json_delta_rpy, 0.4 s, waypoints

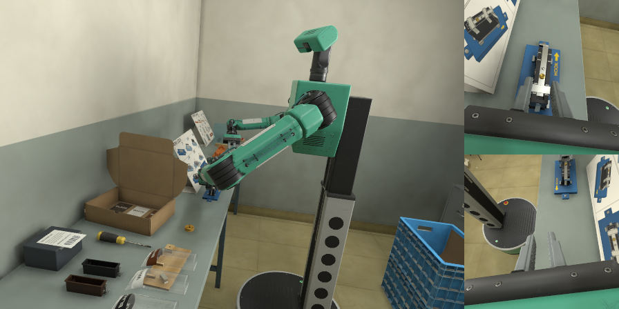R 442 -407 162, -15 73 -67, 98 20 -1, 19. L 484 -62 55, 0 -78 -63, -100 0 0, 28. Base. Camera 243 1293 623, 11 -96 -27, -99 -14 9

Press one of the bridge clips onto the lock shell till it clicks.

{"right": {"position": {"x": 0.8, "y": -0.3, "z": -0.2}}, "left": {"position": {"x": 0.0, "y": 0.5, "z": 2.9}, "rotation": {"roll": 0.6, "pitch": 0.3, "yaw": 0.0}, "grip": 0.00}, "base": {"forward": 0.0, "left": -0.1, "turn_left": 0.0}}
